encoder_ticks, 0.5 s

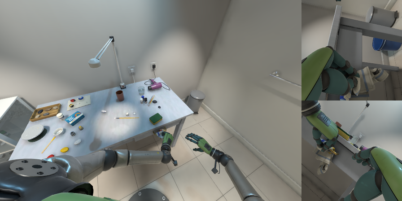R joints 26 22 -37 43 136 -61 -120, 548 -124 700, 26 64 -72, 27 67 69, 96, tips 15 -12 123, 21 106 124, 4 106 125, -13 107 122, -28 104 102. L joints 23 14 -71 74 -44 -64 57, 533 73 681, 48 50 -72, -87 41 -29, 0, tips 14 -39 124, 22 -48 125, 5 -48 126, -12 -47 122, -28 -49 109. Camera 127 31 1457, 68 28 -68, 38 -93 0
2343,2297,1627,2532,3591,1358,678,96,15,-12,123,21,106,124,4,106,125,-13,107,122,-28,104,102,2311,2205,1235,2888,1546,1315,2702,0,14,-39,124,22,-48,125,5,-48,126,-12,-47,122,-28,-49,109

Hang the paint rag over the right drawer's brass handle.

2343,2297,1627,2532,3591,1358,678,96,15,-12,123,21,106,124,4,106,125,-13,107,122,-28,104,102,2301,2154,1206,2764,1451,1321,2785,0,21,-81,98,17,-24,112,5,-34,118,-12,-47,122,-28,-49,109
